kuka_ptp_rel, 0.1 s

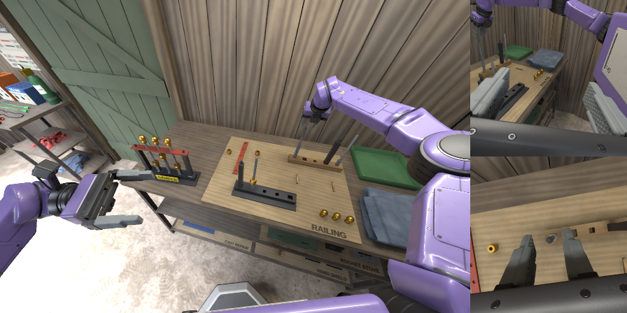R joints 116 41 56 61 77 76 17, 709 -394 273, 42 -15 -89, -35 -94 -1, 35. L joints 149 116 41 136 -5 -76 132, 326 183 375, 1 -100 -7, -100 -1 -8, 94. Torso joints 816. Base. Head -5 46. Camera 130 -7 683, 69 -6 -72, -9 -100 0

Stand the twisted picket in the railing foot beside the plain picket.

R: PTP_REL {A1 -0.79, A2 -0.24, A3 -0.09, A4 -0.17, A5 -0.21, A6 -0.72, A7 0.76}
